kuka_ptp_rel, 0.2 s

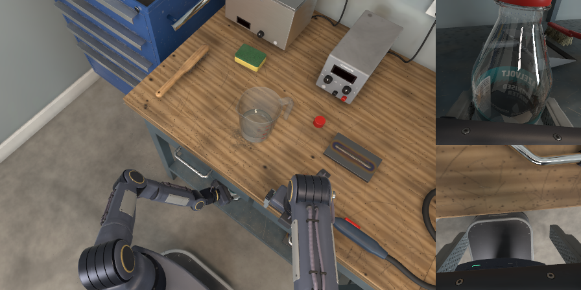R joints -25 22 3 87 -19 82 33, 435 -93 863, 0 0 -100, 0 -100 0, 110. L joints 51 110 33 67 -75 -32 -30, 590 133 320, 84 -43 -34, -45 -89 0, 71. Torso joints 267. Camera 186 -63 1683, 33 26 -90, 62 -78 0

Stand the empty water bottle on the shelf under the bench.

L: PTP_REL {A1 -0.50, A2 0.85, A3 -0.63, A4 -1.86, A5 -1.36, A6 -0.53, A7 1.95}
L: GRIP(62.3)
